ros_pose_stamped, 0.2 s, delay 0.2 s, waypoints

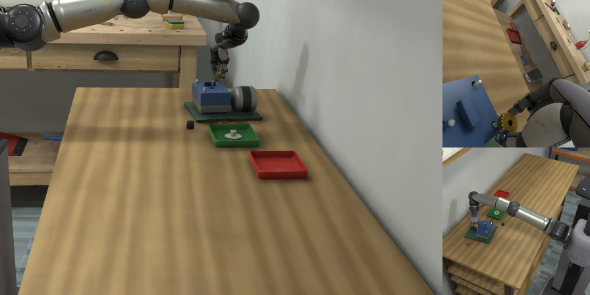R 201 -658 105, 1 0 -100, 84 54 1, 11, tips 11 23 104, 13 54 106, 6 38 52, -8 36 46. Base. Camera -1640 -605 549, 94 -4 -34, -2 -100 4
pose: {position: {x: 0.2010, y: -0.6581, z: 0.1045}, orientation: {x: 0.478, y: 0.878, z: 0.003, w: 0.004}}
gripper: {position: 0.0111}
thumb: {thumb_x: 0.0113, thumb_y: 0.0226, thumb_z: 0.1042}
index: {index_x: 0.0132, index_y: 0.0545, index_z: 0.1056}
middle: {middle_x: 0.0056, middle_y: 0.0381, middle_z: 0.0524}
ring: {ring_x: -0.0082, ring_y: 0.0364, ring_z: 0.0465}
base: {forward: 0.0000, left: 0.0000, turn_left: 0.000}

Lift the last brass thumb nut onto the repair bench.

pose: {position: {x: 0.1997, y: -0.6569, z: 0.1149}, orientation: {x: 0.479, y: 0.878, z: 0.004, w: 0.000}}
gripper: {position: 0.0000}
thumb: {thumb_x: 0.0123, thumb_y: 0.0313, thumb_z: 0.1022}
index: {index_x: 0.0142, index_y: 0.0446, index_z: 0.1026}
middle: {middle_x: 0.0055, middle_y: 0.0371, middle_z: 0.0540}
ring: {ring_x: -0.0082, ring_y: 0.0360, ring_z: 0.0469}
base: {forward: 0.0001, left: -0.0006, turn_left: 0.000}
